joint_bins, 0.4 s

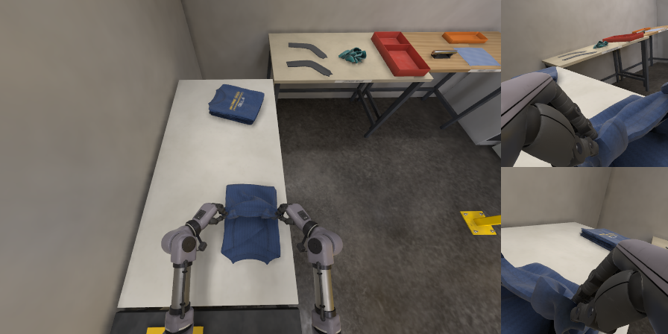R joints -23 -2 123 41 -56 -22, 367 -123 142, 15 50 -85, 92 26 31, 0, tips 15 38 125, 21 53 126, 5 54 126, -11 47 121, -28 48 110. L joints -22 -4 123 40 -58 -23, 369 115 141, 14 -50 -85, -92 26 -30, 0, tips 15 -37 125, 21 -51 126, 5 -50 125, -11 -47 121, -28 -48 109. Torso joints 612. Base. Head 0 63. Camera 223 0 885, 45 0 -89, 0 -100 0

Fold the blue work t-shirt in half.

110 126 122 139 155 101 0 128 128 128 128 128 128 128 128 128 128 128 128 128 128 128 110 127 123 141 157 100 0 128 128 128 128 128 128 128 128 128 128 128 128 128 128 128 128 128 128 128 128 128
